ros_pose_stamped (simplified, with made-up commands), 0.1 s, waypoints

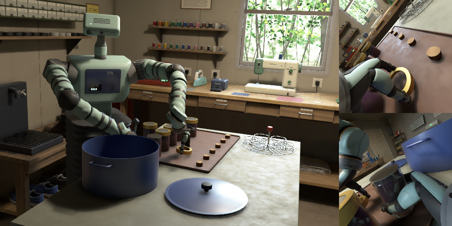R 519 132 43, 38 86 -34, 92 -40 0, 57, tips 13 5 105, 20 73 105, 6 75 105. L 538 268 34, 0 0 -100, 69 -73 0, 68, tips 13 1 105, 20 -80 107, 5 -77 105. Base. Camera 1938 -498 571, -88 43 -23, 43 90 5
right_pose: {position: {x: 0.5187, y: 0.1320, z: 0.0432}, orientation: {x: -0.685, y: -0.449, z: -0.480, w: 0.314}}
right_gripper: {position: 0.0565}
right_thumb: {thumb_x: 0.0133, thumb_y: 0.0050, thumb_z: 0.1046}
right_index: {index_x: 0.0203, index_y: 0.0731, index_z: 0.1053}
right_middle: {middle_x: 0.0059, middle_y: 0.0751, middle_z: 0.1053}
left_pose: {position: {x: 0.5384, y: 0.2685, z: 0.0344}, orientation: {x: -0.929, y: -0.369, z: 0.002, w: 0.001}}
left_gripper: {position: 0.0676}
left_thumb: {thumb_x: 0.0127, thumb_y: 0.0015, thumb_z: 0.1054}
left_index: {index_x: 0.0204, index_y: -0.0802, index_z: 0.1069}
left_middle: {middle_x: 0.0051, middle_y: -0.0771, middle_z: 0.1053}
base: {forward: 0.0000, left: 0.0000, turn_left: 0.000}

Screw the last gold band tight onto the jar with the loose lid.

right_pose: {position: {x: 0.5185, y: 0.1317, z: 0.0433}, orientation: {x: -0.686, y: -0.447, z: -0.480, w: 0.316}}
right_gripper: {position: 0.0427}
right_thumb: {thumb_x: 0.0151, thumb_y: 0.0338, thumb_z: 0.1005}
right_index: {index_x: 0.0191, index_y: 0.0577, index_z: 0.1042}
right_middle: {middle_x: 0.0053, middle_y: 0.0606, middle_z: 0.1030}
left_pose: {position: {x: 0.5376, y: 0.2632, z: 0.0788}, orientation: {x: -0.931, y: -0.365, z: 0.001, w: 0.001}}
left_gripper: {position: 0.0530}
left_thumb: {thumb_x: 0.0137, thumb_y: -0.0251, thumb_z: 0.1056}
left_index: {index_x: 0.0194, index_y: -0.0723, index_z: 0.1079}
left_middle: {middle_x: 0.0052, middle_y: -0.0611, middle_z: 0.1032}
base: {forward: -0.0001, left: 0.0001, turn_left: 0.000}
